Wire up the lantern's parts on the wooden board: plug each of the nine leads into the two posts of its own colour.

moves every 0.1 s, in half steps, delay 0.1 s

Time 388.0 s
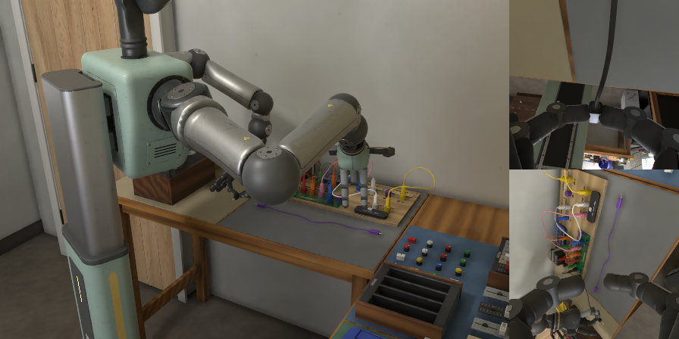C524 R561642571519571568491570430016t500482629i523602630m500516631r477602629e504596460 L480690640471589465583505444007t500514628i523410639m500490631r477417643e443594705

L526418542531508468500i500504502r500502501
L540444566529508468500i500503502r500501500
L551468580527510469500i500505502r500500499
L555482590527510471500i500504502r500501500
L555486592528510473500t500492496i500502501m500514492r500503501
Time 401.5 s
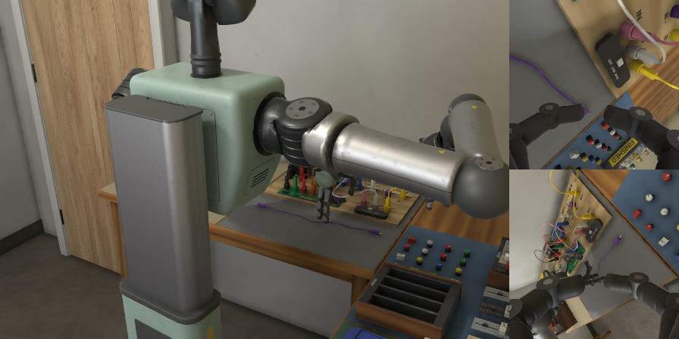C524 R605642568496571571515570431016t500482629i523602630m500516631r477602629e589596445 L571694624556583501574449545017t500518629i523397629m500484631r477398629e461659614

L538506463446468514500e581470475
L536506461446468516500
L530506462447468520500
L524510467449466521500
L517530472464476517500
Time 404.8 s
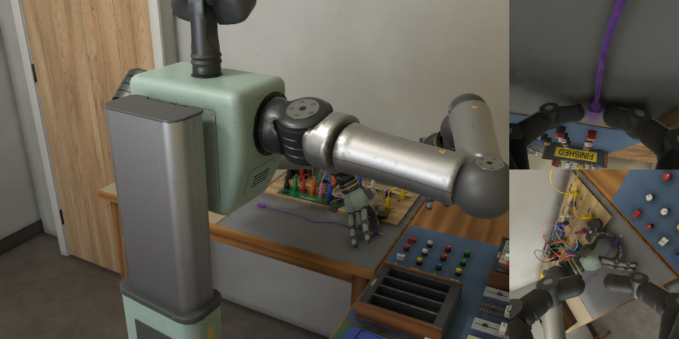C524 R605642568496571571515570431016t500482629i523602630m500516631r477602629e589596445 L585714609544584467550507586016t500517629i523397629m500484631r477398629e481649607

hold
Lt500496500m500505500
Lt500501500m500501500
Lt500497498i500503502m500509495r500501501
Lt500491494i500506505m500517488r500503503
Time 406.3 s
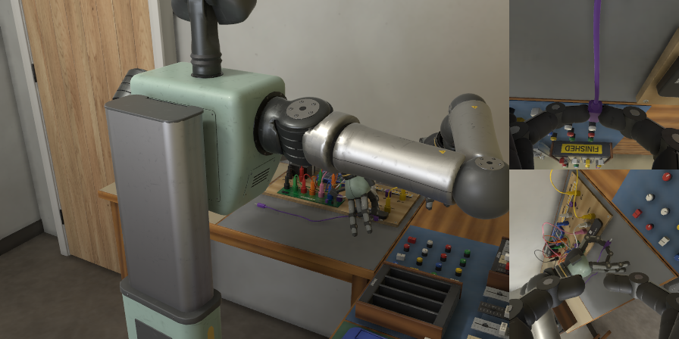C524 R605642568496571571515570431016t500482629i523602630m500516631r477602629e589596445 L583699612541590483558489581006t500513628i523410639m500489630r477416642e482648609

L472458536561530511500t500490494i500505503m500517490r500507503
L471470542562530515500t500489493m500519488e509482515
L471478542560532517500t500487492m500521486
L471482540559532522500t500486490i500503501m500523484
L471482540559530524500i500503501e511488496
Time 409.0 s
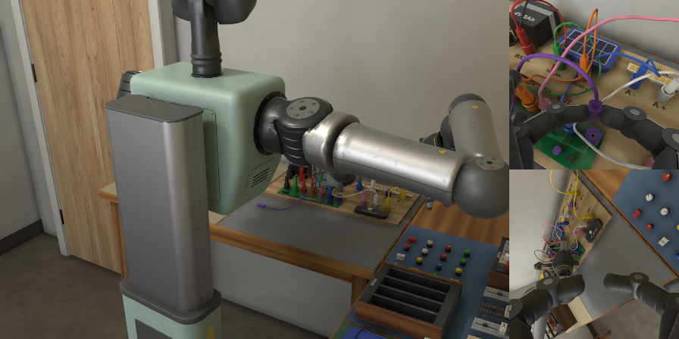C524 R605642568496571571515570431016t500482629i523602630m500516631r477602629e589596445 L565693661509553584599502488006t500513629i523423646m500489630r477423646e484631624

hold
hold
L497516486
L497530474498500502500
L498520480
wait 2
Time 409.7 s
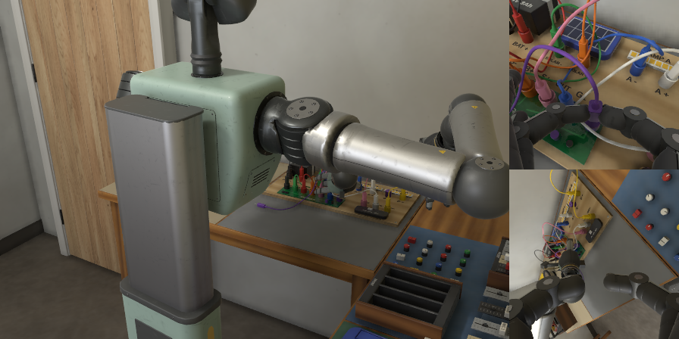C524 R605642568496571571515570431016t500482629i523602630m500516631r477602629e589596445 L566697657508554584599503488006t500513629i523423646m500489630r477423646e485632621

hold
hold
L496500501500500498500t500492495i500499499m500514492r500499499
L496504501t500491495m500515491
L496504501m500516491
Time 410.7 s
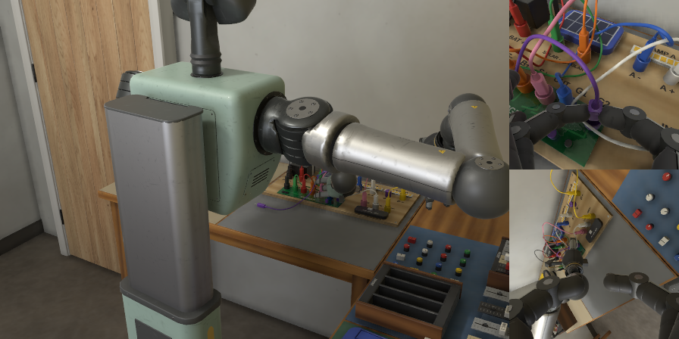C524 R605642568496571571515570431016t500482629i523602630m500516631r477602629e589596445 L565701658509553584599502488006t500513629i523422645m500489631r477422645e486632621

Lt500487491m500522484
Lt500485490m500525482
Lt500488492m500521486
L498502498t500496498m500508496
L498498498t500501500m500501500
Lm500499500
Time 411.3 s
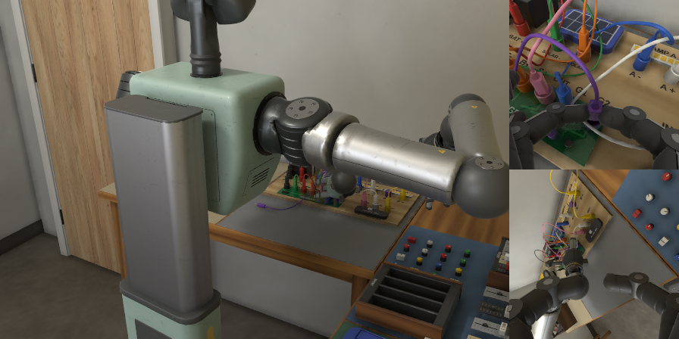C524 R605643568496571571515570431016t500482629i523602630m500516631r477602629e589596445 L566701658509554584599502488007t500513629i523422645m500489631r477422645e486632621

Lt500501500
L496496501t500501500m500499500
L496488503t500503500i500497499m500497500r500497499
L497476507t500505500m500495500
L496470509
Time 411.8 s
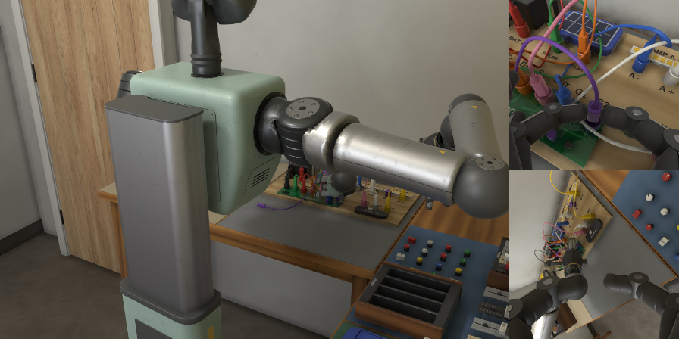C524 R605642568496571571515570431016t500482629i523602630m500516631r477602629e589596445 L566699659509554584599502488014t500517629i523420644m500485631r477420644e486632622

L495478505t500501500i500490495m500498500r500490495
Li500485491r500486492
Li500484490m500501499r500487491
Li500487491r500489492
Lt500498500i500490492m500502499r500490492
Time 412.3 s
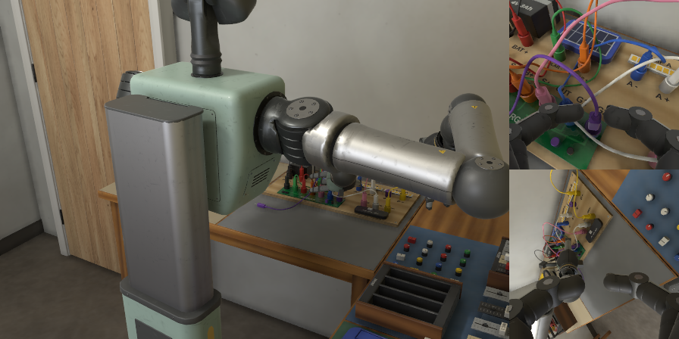C524 R605642568496571571515570431016t500482629i523602630m500516631r477602629e589596445 L565696659509554584599502488017t500518629i523403634m500483631r477405635e485631623

Lt500495500m500505500
Li500498498
Lt500496500m500505500
Lt500497500m500505500
Lt500497500m500505500
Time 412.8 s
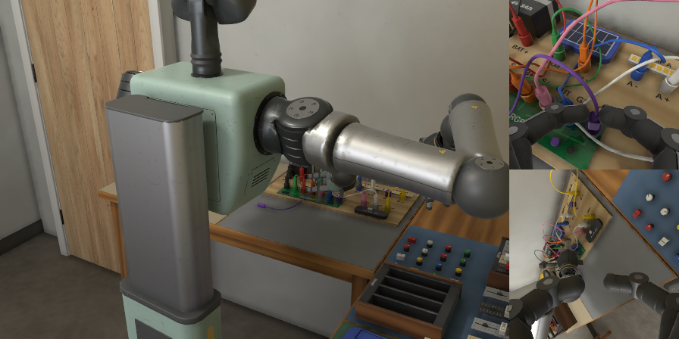C524 R605642568496571571515570431016t500482629i523602630m500516631r477602629e589596445 L565696659509554584599502488006t500513629i523400631m500489631r477398630e485631623

Lt500496500m500505500
Lt500496500m500505500
Lt500497497i500498498m500506496
L498500500t500489492i500501501m500519487r500505504
Lt500482486i500504503m500528476r500506505
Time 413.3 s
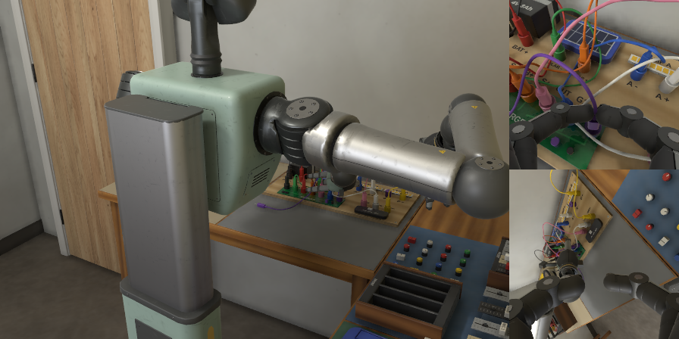C524 R605642568496571571515570431016t500482629i523602630m500516631r477602629e589596445 L565696659509554584599502488000t500510629i523400632m500493630r477399630e485631623

Lt500481485i500506505m500529474r500506505
Lt500481486i500507505m500528476r500506505
Lt500484489i500506505m500524480r500507505
L496504499t500486491i500506504m500522483r500507505
L496506499t500488493i500505503m500519486r500507504
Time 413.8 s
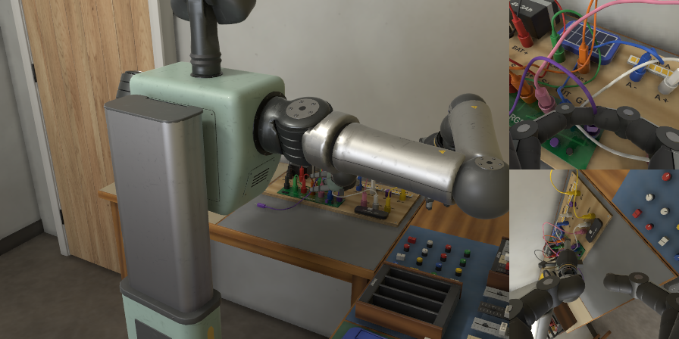C524 R605642568496571571515570431016t500482629i523602630m500516631r477602629e589596445 L566696659509554584599502488000t500507626i523409639m500497628r477409638e485631623

L496508499t500490494i500502501m500517489r500505503
L496516499t500492496i500501501m500514492
L494526499t500494498i500501500m500511495
L493536497t500496499i500499499m500507497r500498499
L495540495500502500500t500498500i500495497m500503499r500495497
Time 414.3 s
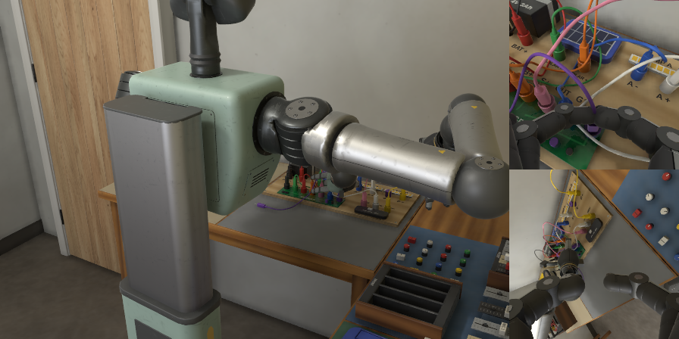C524 R605642568496571571515570431016t500482629i523602630m500516631r477602629e589596445 L566697660509553584599501489000t500508627i523413640m500496628r477413641e486631622

L492542491i500494496r500494496
Li500495496r500494496
Li500497497r500495496
Li500497498
hold
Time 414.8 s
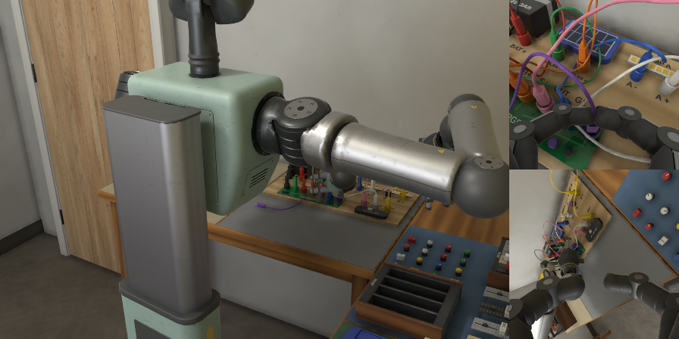C524 R605642568496571571515570431016t500482629i523602630m500516631r477602629e589596446 L566697660510552585599501488000t500508627i523405635m500495628r477406636e486631622

hold
L493520495
L496502499i500499499r500499499
L498500500
Lt500498500
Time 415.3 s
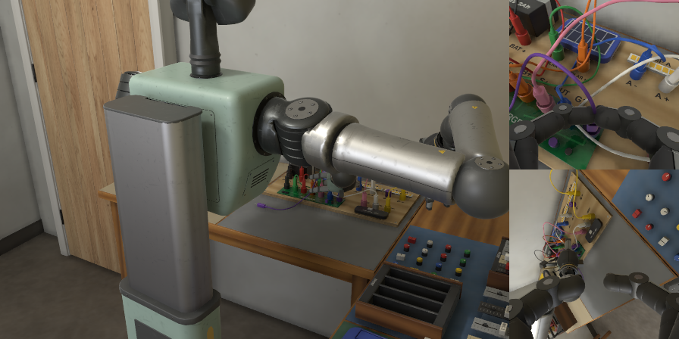C524 R605643569496571571515570430016t500482629i523602630m500516631r477602629e589596445 L566697660510554584599502488000t500508628i523404634m500495629r477404634e485631623

Lr500499500
hold
L496500499
Lt500501499i500499499m500501499r500499499
L498498498t500506500i500496497m500494500r500496497
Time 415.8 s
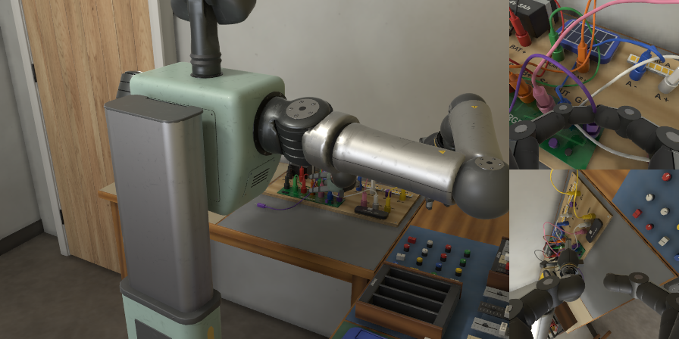C524 R605642568496571571515570431016t500482629i523602630m500516631r477602629e589596445 L566697659510553584599502488000t500509628i523403634m500495630r477403634e485631623

L498496498t500509501i500495496m500489501r500495495
L497494496t500508501i500496496m500490501r500495496
L495488483
R494500501 L491482463t500502500i500499499
R483504509496500501500 L490468433m500499500
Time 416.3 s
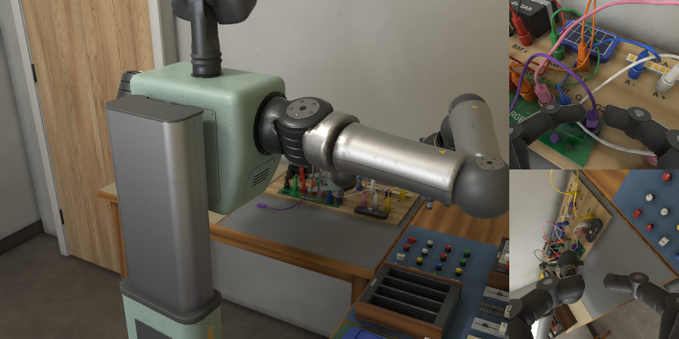C524 R605643569496571571515570431016t500482629i523602630m500516631r477602629e589596445 L565695656510553584599502488016t500517629i523401632m500484631r477397629e485633622

R469512522492502503500 L488452411i500497498e482568459
R449522542485504509500 L489434417i500496497e472574456
R430532560480506512500 L483422442i500498498e470556471
R419538570476506513500 L479430510501504494500e463518519
R415540570474508513500 L476450578501508486500e451482568
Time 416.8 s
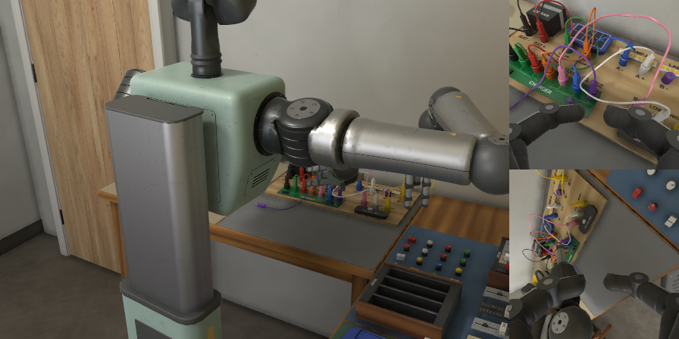C524 R591650580492580560506560420016t500482629i523602630m500516631r477602629e601589464 L562678641512554583599500486016t500518629i523399630m500484631r477397629e476647616

R416540572474510513500 L471464611501510484500i500498498e444458594
R415538570476510513500 L466468614501512484500e439442599
R416538566478512512500 L459470607499512484500e430428598
R416538564480514512500 L450468605497510486500e420410598
R416538566482514513500 L439468599494510489500
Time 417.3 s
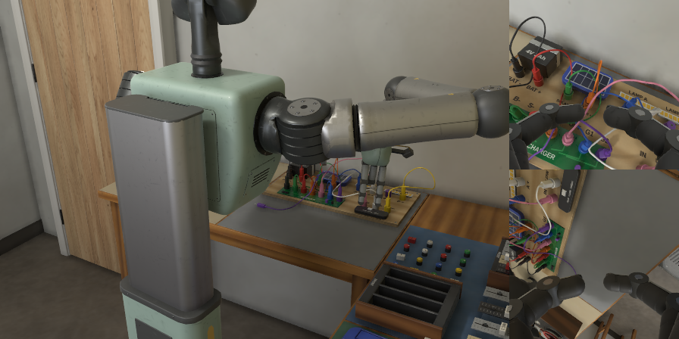C524 R568662600487590541491540409016t500482629i523602630m500516631r477602629e610581505 L553670671528551581596485477016t500518629i523399631m500484631r477397629e457631642

R415540566482514513500 L429468592490510490500
R413542569484514513500 L418466586488510488500
R415540568486514513500 L412466577488510490500
R417540568488516514500e457524611 L404464564486508490500
R416540566491516516500e453528600 L399460551482506491500
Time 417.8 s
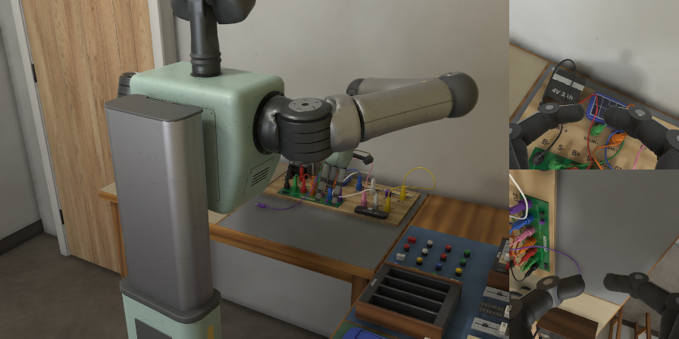C524 R545673619479593530474524407016t500482629i523602630m500516631r477602629e602585539 L531662694539557573592473471016t500518629i523399631m500484631r477397629e425611656

R418540564491514518500 L395460535480504491500
R418542566491514518500 L389460524478502490500
R420542565493514518500 L390466508475502488500
R420542565493512520500 L389468496474502489500
R420540565494512521500 L391470481472500489500
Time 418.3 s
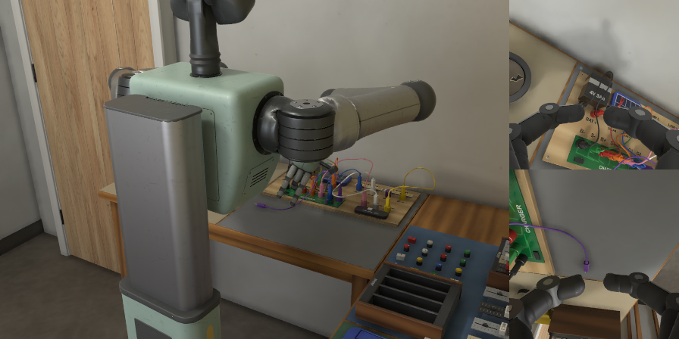C524 R523685637467591525459509409016t500482629i523602630m500516631r477602629e587597561 L501653699547567558588458477016t500518629i523399631m500484631r477397629e392602650

R420542565492512522500 L394470466469500487500
R424544563494510521500 L404474451469500485500
R428548560494508521500 L412476439467500484500
R442556547495506517500 L420476429466502480500
R459562534494506513500 L429478423465502478500
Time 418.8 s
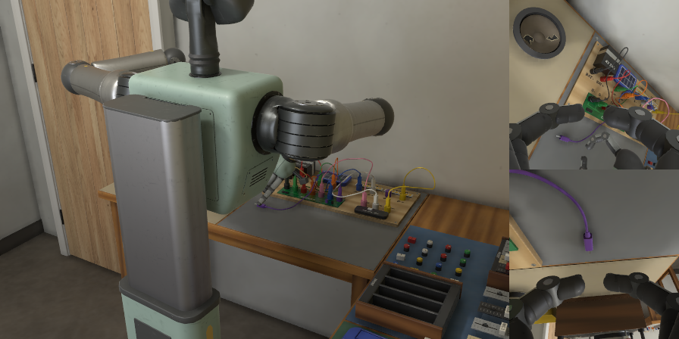C524 R502699654451585521451493413016t500482629i523602630m500516631r477602629e567612575 L475646686558573537580441493016t500518629i523399631m500484631r477397629e364593631

R481552516498504509500 L443480421470502479500
R496536503 L458482428474502482500
R504518497 L472488446479502487500
L484494466486502492500
L493498483493502495500
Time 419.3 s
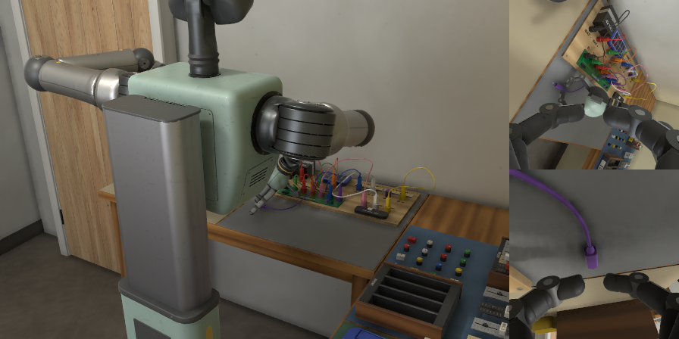C524 R499708657449583521450490414016t500482629i523602630m500516631r477602629e561617576 L464643670568570521571430506016t500518629i523399631m500484631r477397629e352586614

hold
hold
hold
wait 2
L502498498
L504498497
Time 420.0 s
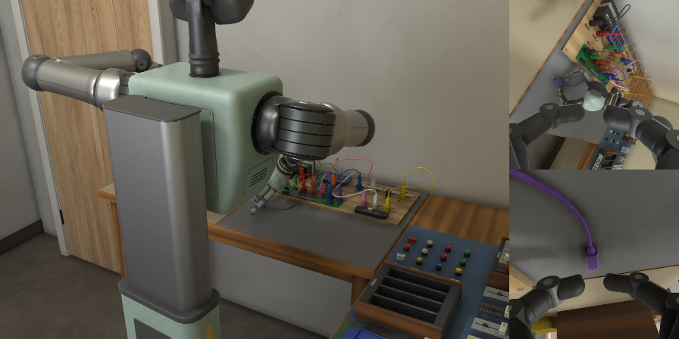C524 R499708657449583521450490414016t500482629i523602630m500516631r477602629e561617576 L464643669569570519570429507016t500518629i523399631m500484631r477397629e351585613

hold
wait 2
R499500496
R501506494
R501508494502500500500
R503508493
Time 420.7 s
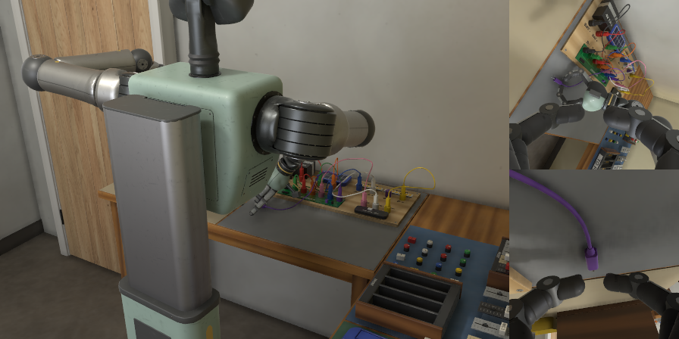C524 R499709656449583521450490414016t500482629i523602630m500516631r477602629e561618576 L465643669569570519570429507016t500518629i523399631m500484631r477397629e352585613

R501508494
R501510496
R502510498
R500510498
R499508496
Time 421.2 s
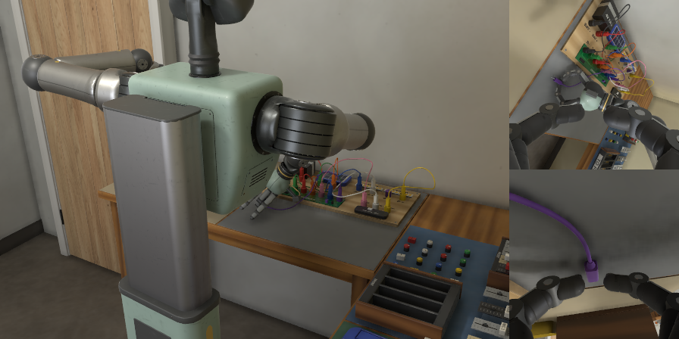C524 R499712656449583521450491414016t500482629i523602630m500516631r477602629e560620576 L465643669569570519570429507016t500518629i523399631m500484631r477397629e352585613

R499508496
R502510498
R500510498
R499498496i500499501
Rt500499501
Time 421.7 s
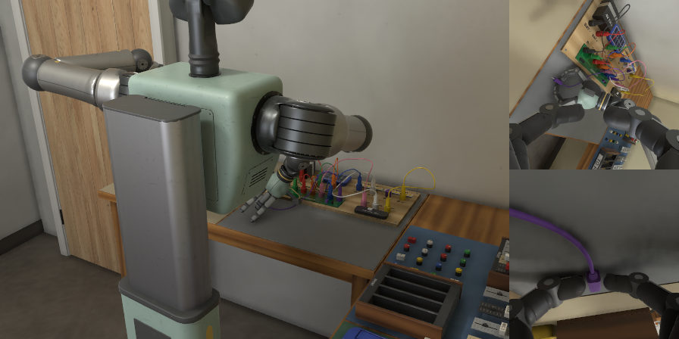C524 R499714656449583521450491414015t500483628i523602629m500516631r477602629e559621576 L464643669569570519570429507016t500518629i523399631m500484631r477397629e352585613

hold
Ri500499501
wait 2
Rt500500501i500501499m500499500
R502500498t500504501m500495500
Rm500495500
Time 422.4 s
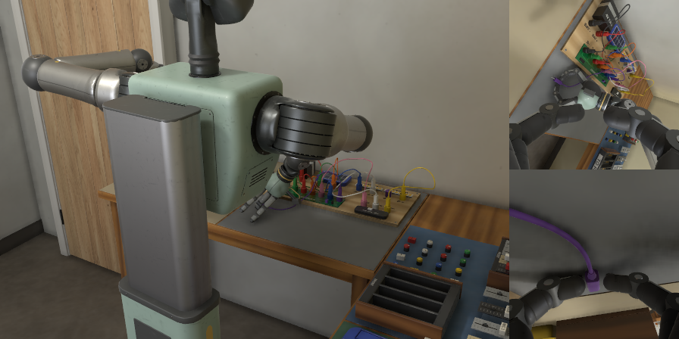C524 R499714656449583521450491414014t500484629i523602630m500515631r477602629e559621576 L465643669569570519570429507016t500518629i523399631m500484631r477397629e352585613

Rt500504500m500495500
Rt500504500
Rt500502498m500495497r500499501
Rt500507495i500498502m500486491r500496503
R499502496t500512491i500495504m500478484r500494505
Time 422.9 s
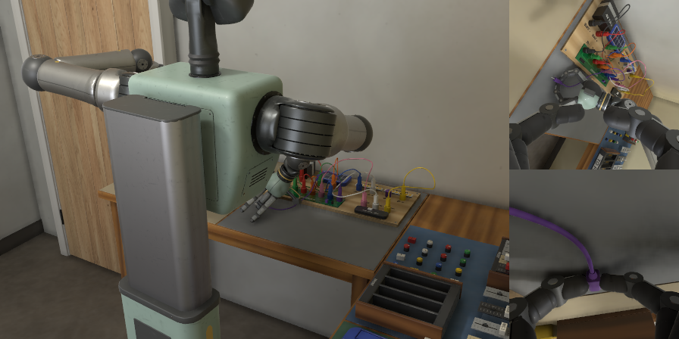C524 R499714656449583521450491414007t500486629i523601630m500511630r477601630e559621576 L465643669569570519570429507016t500518629i523399631m500484631r477397629e352585613

Rt500513491i500492506m500478484r500494505
Rt500514491m500477484r500494505
R500496498i500494505r500494505
R500482498504498499500i500494505r500493504
R502460498508496499500i500494505r500493504
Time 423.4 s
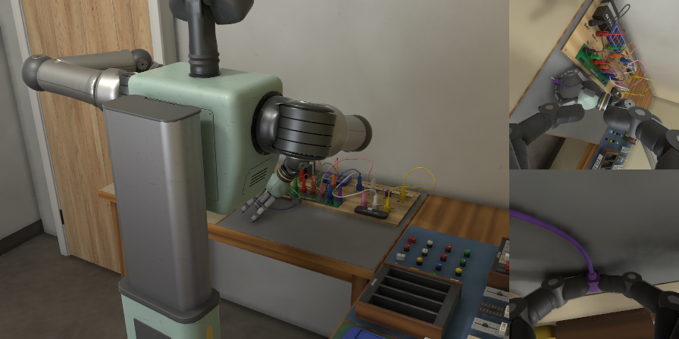C524 R499712656449583521450491414006t500487629i523597634m500510630r477592637e560620576 L464643669569570519570429507016t500518629i523399631m500484631r477397629e352585613

R511430494513490496500t500513492i500494505m500479486r500493504
R522408486519484492500t500510494i500493505m500484490r500493504
R542410476526476489500t500506496m500489494r500493504
R559424467532468486500r500493504
R572444462536464483500t500508495m500487492r500494503
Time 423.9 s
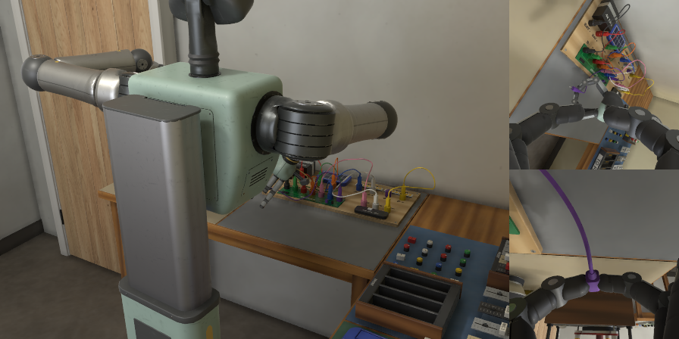C524 R508692652451582529467514407006t500486629i523587642m500510630r477581643e578607568 L465643669569570519570429507016t500518629i523399631m500484631r477397629e352585613

R578460459537462481500t500510494i500502499m500485490
R582466457537462479500t500511493m500482488
R582468457536462477500t500513492m500480486
R582468459538462477500t500514491m500478485e555462433
R582466459538462475500m500477484
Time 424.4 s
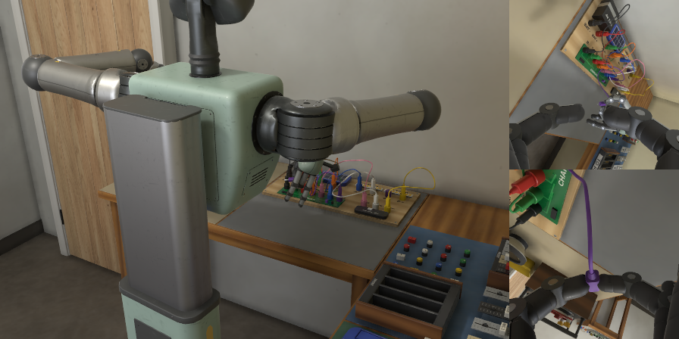C524 R530682641456579542507549413006t500487629i523588641m500510630r477578645e596597550 L465643669569570519570429507016t500518629i523399631m500484631r477397629e352586613

R580468459536464473500
R582468461536464473500
R584470468535464471500
R588472480535464469500
R589474498535464467500
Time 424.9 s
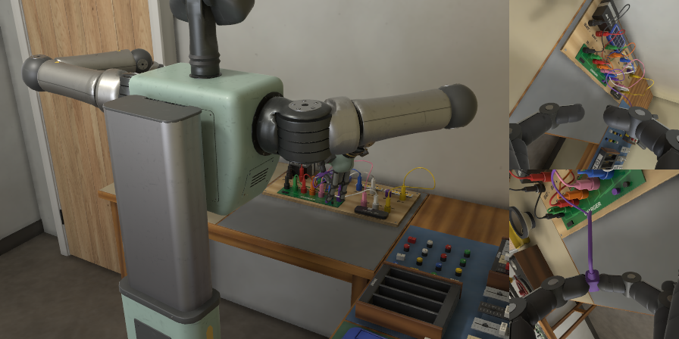C524 R553674633460575554548567443006t500487629i523588640m500510631r477578645e606589529 L465643669569570519570429507016t500518629i523399631m500484631r477397629e351586613

R588478514534466465500e509482470
R582484528534466465500e504486487
R580486536534466463500e502494498
R580486538534468461500e498498509
R579488541534470461500e496500513
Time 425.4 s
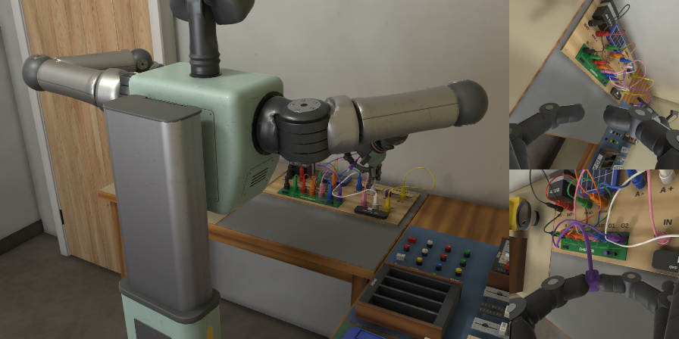C524 R576670641466568565582556485006t500487629i523588640m500510631r477578645e607586525 L465643669569570519570429507016t500518629i523399631m500484631r477397629e352585613

R579486541534470461500e495502517
R579486543535470457500
R579488541533472457500
R579492543531474458500
R578510549528478462500
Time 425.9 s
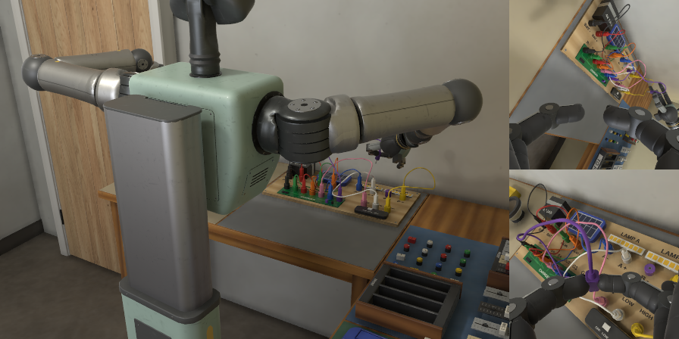C524 R598667654471559576596520522006t500487629i523588640m500510631r477578645e605588531 L465643669569570519570429507016t500518629i523399631m500484631r477397629e351585613

R567532553523482467500
R543558547514490479500
R515572538506496491500
R497582529
R492578524
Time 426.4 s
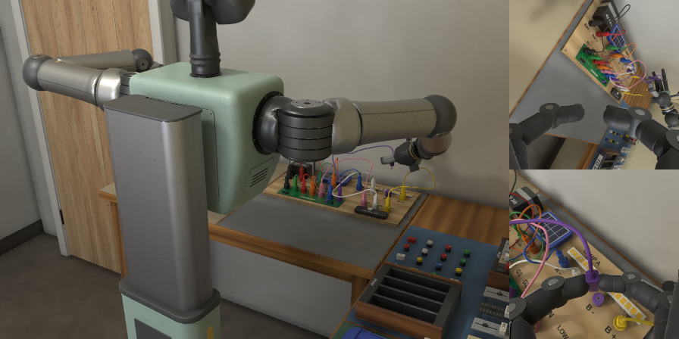C524 R608683666472555579594501533006t500487629i523588640m500510631r477578645e597604547 L465643669569570519570429507016t500518629i523399631m500484631r477397629e351585613

R493560516502502500500m500478485
R493538507t500514492m500479486
R496518503t500510494i500499500m500484490r500498501
Rt500508496m500488493
Ri500499501
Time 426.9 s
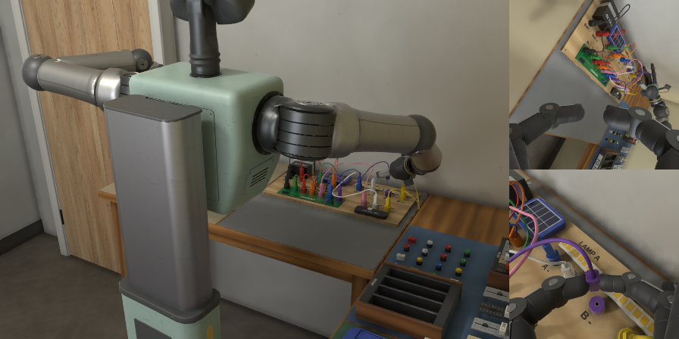C524 R607693669473554580595500532006t500487629i523587641m500510631r477577645e591614552 L465643669569570519570429507016t500518629i523399631m500484631r477397629e351585613

Ri500496502r500499500
Rr500501500
Ri500498501
Ri500498501
hold
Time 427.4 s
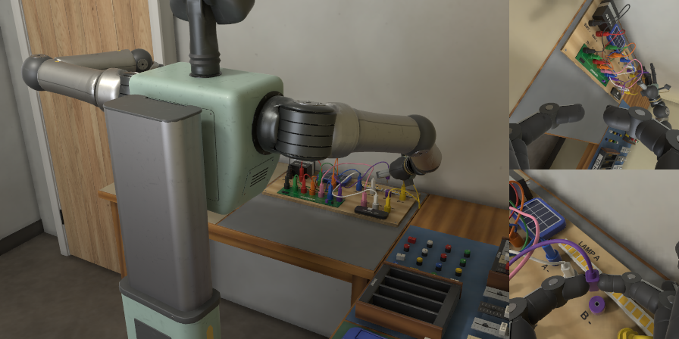C524 R606693669473554580595500532006t500487629i523584643m500510631r477578645e591614552 L465643669569570519570429507016t500518629i523399631m500484631r477397629e351585613

hold
hold
hold
hold
R504512487502500498500t500509495i500499500m500486492
R507524480501498496500t500510494m500484490
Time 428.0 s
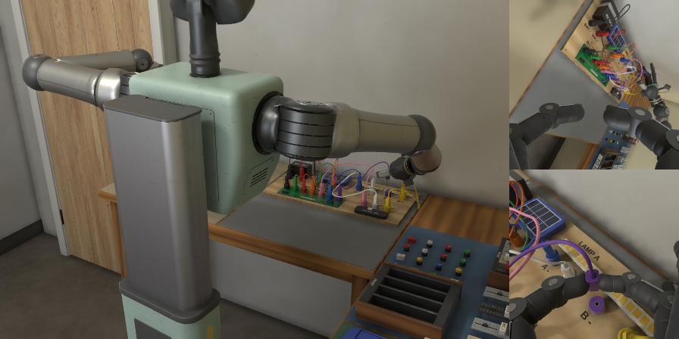C524 R607694669473554580595499532006t500487629i523582644m500510631r477578645e591614552 L464643669569570519570429507016t500518629i523399631m500484631r477397629e351585613

R505526485i500498501
R501520494i500497501
R497524496
R499526496
R499518496
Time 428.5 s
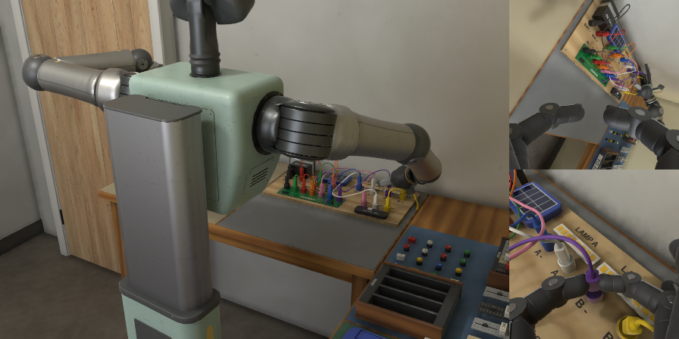C524 R607701667473554580594498533006t500487629i523578645m500510631r477578646e588621553 L464643669569570519570429507016t500518629i523399631m500484631r477397629e351585613

Rt500512492m500481487
Rt500514491m500478485
Rt500516489m500475482
Rt500518488m500473479
Rt500520486m500471476
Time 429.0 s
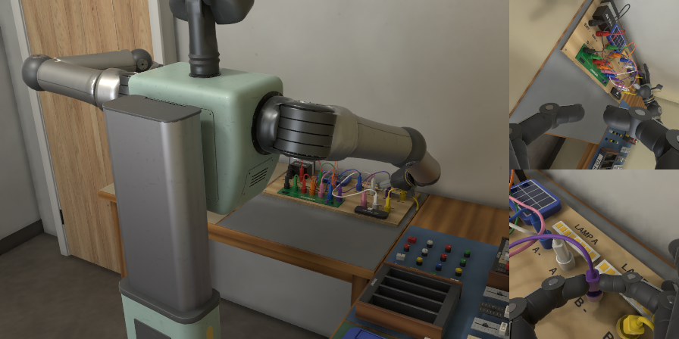C524 R607701667473554580594498533006t500487629i523578645m500510631r477578646e587622553 L464643669569570519570429507016t500518629i523399631m500484631r477397629e352585613

Rt500520485m500470474
R499506496
R499510496m500470475
R499512494
hold
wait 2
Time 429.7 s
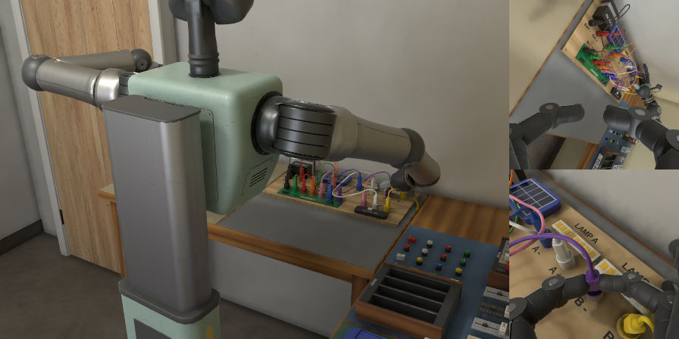C524 R607702667473554580594498533006t500487629i523578645m500511631r477578646e586623553 L464643669569570519570429507016t500518629i523399631m500484631r477397629e352585613

hold
hold
hold
hold
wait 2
R499500496
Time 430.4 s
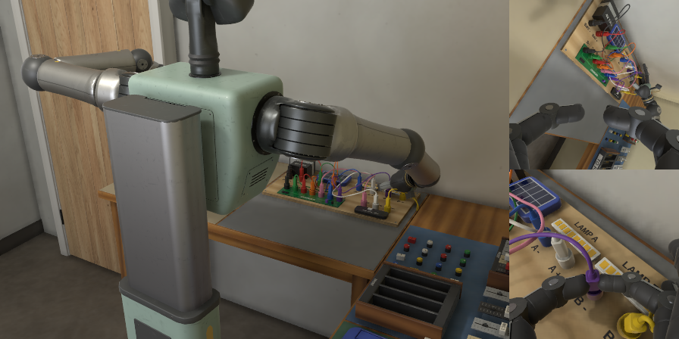C524 R607702667473554580594498533006t500487629i523578645m500510631r477578646e586623553 L464643669569570519570429507016t500518629i523399631m500484631r477397629e352585613

R500496498t500517488i500504498m500474479r500504498
R500494498t500508495i500513493m500487491r500513493
Rt500498499i500519489m500502498r500517490
R500492498t500496500i500517489m500506500r500514491
R498486500t500495500i500513491m500507500r500512491
